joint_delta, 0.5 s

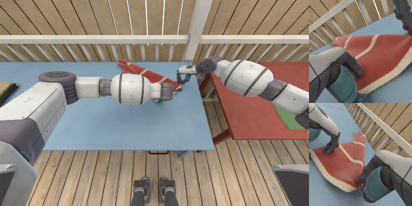R joints 65 52 -70 94 79 -40 -19, 709 -189 873, 6 7 -100, 61 79 9, 0, tips 19 45 153, 30 64 155, 5 64 155. L joints 77 24 -99 105 24 -94 113, 614 -21 822, 4 2 -100, -91 -42 -4, 53, tips 21 -20 153, 30 -93 154, 6 -93 154. Torso joints 540. Base. Head 0 58. Camera 134 0 1503, 53 0 -85, 0 -100 0

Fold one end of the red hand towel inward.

R501500501500501499499500t506537483i498475488m502487493 L501500497493491504499477t501495500i500508500m500509500 B500500500 E500500
